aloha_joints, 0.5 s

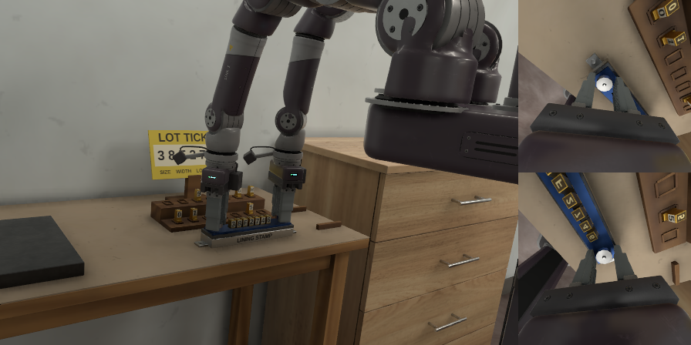R joints -12 47 40 87 -5 7 147, 397 -120 829, 0 -1 -100, 77 -64 1, 34. L joints -20 65 15 81 1 19 -144, 468 41 829, 0 -1 -100, 30 -95 1, 34. Torso joints 811. Base. Camera -80 825 1147, 49 -85 -21, -85 -52 10
[-0.344, 1.130, 0.256, 1.409, 0.020, 0.339, -2.509, 0.36, -0.210, 0.812, 0.698, 1.515, -0.084, 0.116, 2.559, 0.36, 0.811, 0.000, 0.000, 0.000]

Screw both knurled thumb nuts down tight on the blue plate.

[-0.350, 1.125, 0.270, 1.399, -0.004, 0.338, -1.407, 0.36, -0.214, 0.870, 0.592, 1.589, -0.143, 0.091, 1.549, 0.36, 0.811, 0.000, 0.000, 0.000]
